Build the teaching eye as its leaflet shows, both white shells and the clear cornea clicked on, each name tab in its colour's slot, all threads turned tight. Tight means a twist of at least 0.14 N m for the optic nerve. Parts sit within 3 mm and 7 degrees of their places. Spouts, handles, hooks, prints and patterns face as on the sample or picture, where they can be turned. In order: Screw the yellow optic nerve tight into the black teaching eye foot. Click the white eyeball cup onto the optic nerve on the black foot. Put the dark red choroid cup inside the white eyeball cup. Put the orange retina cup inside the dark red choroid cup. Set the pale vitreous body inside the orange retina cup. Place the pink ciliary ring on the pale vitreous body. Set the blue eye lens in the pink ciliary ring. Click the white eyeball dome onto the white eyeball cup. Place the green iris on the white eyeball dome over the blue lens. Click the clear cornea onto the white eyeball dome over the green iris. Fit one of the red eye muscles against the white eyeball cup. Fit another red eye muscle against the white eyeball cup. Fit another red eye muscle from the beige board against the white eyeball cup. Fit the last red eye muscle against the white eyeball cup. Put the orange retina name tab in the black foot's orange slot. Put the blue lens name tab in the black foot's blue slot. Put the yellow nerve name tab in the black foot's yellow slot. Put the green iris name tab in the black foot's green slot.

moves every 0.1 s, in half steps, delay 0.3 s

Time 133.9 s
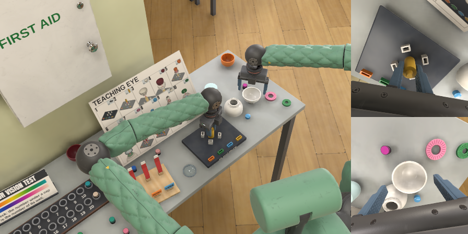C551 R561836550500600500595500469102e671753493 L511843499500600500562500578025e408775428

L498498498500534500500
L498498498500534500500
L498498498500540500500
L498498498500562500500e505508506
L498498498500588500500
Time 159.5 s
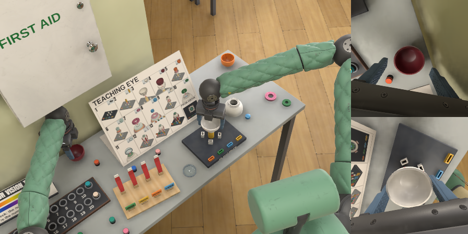C551 R511830499500600500596500471087e633737499 L364838484500600500496500600093e369784356

L504524500500502500500
R502494498 L504514498500502500477
R502482498500502500500
R502468502
R508452517
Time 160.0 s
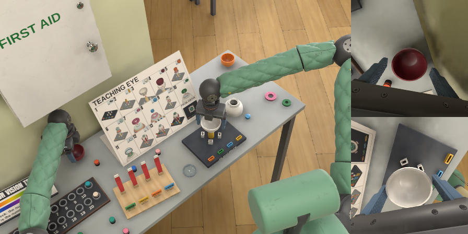C551 R511830499500600500596500470095e633737499 L364845484500600500496500600093e369787356

R511442535500500500490e506494495 L502496500
R518450565e508502499
R525468588500496500500e509516507 L502496500500500500492
R528488600e507524511
R530500604500496500500
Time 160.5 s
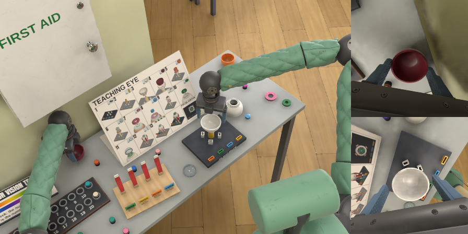C551 R512821503500600500595500470095e636735497 L364846483500600500496500600076e369787356

R528506600500494500500 L502488498
R528510602502494500500 L506476495
R528514600502496500500e486534517 L517456486
R528514600502496500500e482532518 L530440475
R528516602502494500500e476536520 L550436459500502500500
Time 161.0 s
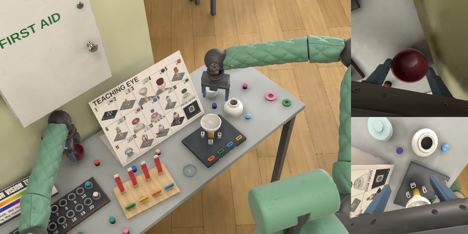C551 R519818530500600499596500473085e640740499 L364845484500600500496500600076e369787356

R528516598e474536519 L569446443498504500500
R528516600502496502500e468540521 L578458436500506500500
R528516604502494502500e464540522 L582464434500506500500
R528516602502494500500e456540522 L586468439500506498500
R528518600502496500500e450542523 L591466449498506498500
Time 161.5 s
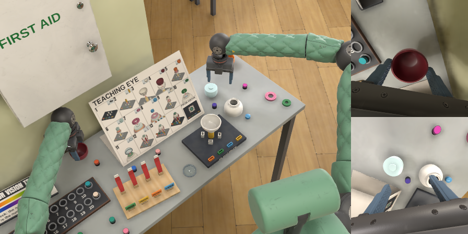C551 R525823557500600499597500478085e639748502 L374833475500600500498500600076e368784348

R528518602500496500500e444548524 L599464462498508498500
R528516604502494500500e438546522 L604462476500508500500
R526516602502494500500e430548521 L605460490500506500500
R528516600502496500500e422552520 L606460500498506498500e505476554
R525520588502496500500 L604462512498508498500e511474567
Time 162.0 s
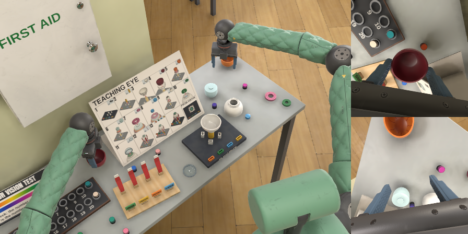C551 R532828585500600499598500482085e632757506 L397824461500600500504500600076e367782339

R519524574 L602462518500508500500e513474573
R513522551 L603460522500506500500e518472583
R507518525 L603460526500506500500e521472586
R505508506 L601460530500506498500e525472590
R502502498 L600460532500508498500e529472592
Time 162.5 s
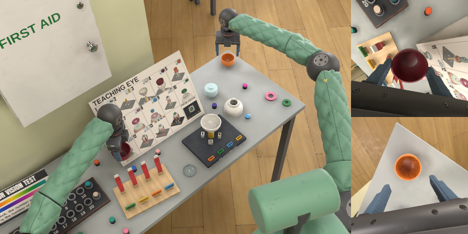C551 R538834610500600499599500486085e617767510 L424815463499600500510501599076e369776350

L596462535500508500500e533472593
L596464537502506500500e537474593
R502496498 L598464541502506500500e544472596
L594464541500506500500e547472594
L594468539500506500500e551476593
